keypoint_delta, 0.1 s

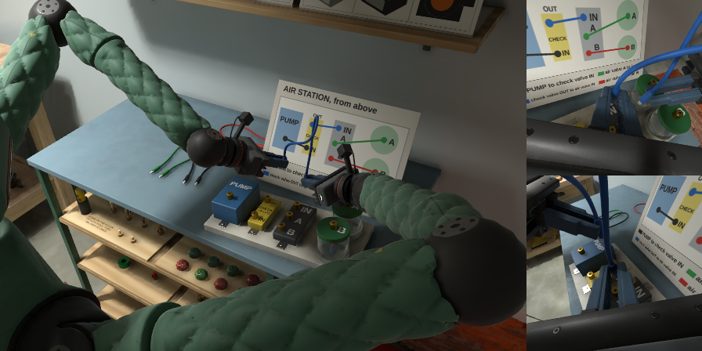R 71 753 966, -59 37 72, 77 0 63, 10. L 6 727 1013, 79 49 37, 43 0 -90, 10. Base. Camera 941, -3 60 80, 100 5 0

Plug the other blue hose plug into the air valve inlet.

R481509511534511522521511504 L492524501483500537487500516
